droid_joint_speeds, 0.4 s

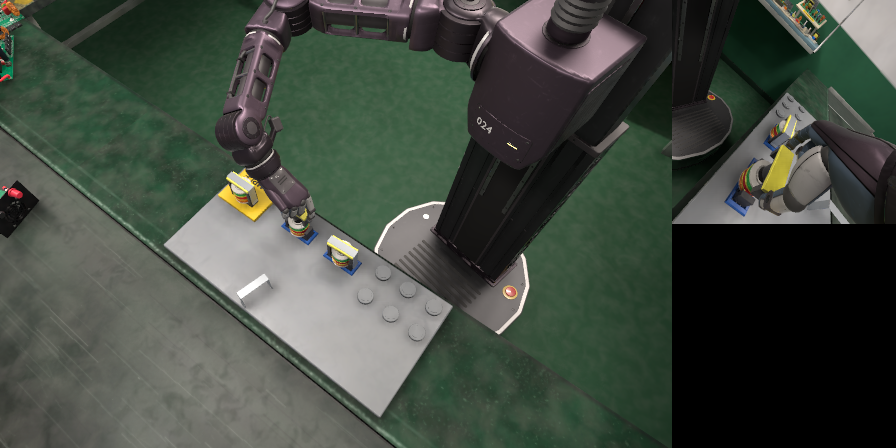R joints 90 59 -105 96 126 -63 -78, 441 -191 855, 0 0 -100, -20 98 0, 37, tips 13 5 105, 13 72 106, 5 38 53, -9 36 47, -18 35 43. Torso joints 597. Base. Camera 675 208 1617, -31 -37 -87, -76 65 0

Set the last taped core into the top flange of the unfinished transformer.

[-0.05, 0.01, 0.01, 0.01, -0.01, 0.05, -0.03, 0.73, 0.000, 0.000, 0.000, 0.000, 0.000, 0.000, 0.000, 0.000, 0.000, 0.000, 0.000, 0.000, 0.000, 0.000, 0.000, 0.000, 0.000, 0.000, 0.000]
